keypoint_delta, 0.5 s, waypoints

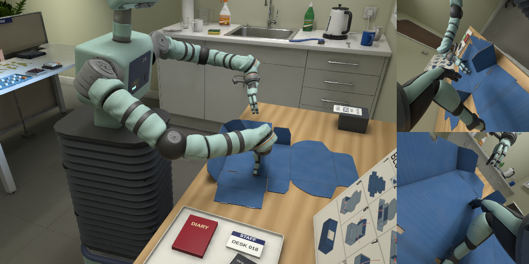R 213 660 955, 1 100 2, 27 -2 96, 81, tips 15 -31 89, 18 110 89, 3 111 91. L 235 554 1222, 23 95 -22, 14 19 97, 81, tips 13 16 100, 18 -95 101, 3 -96 102. Base. Camera 658, 0 48 88, 100 1 0

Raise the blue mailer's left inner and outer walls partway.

R500507501497498497496501497t500501501i500500500m501494504 L526518579468489559500530554t500500500i500500500m500500501 B500500500
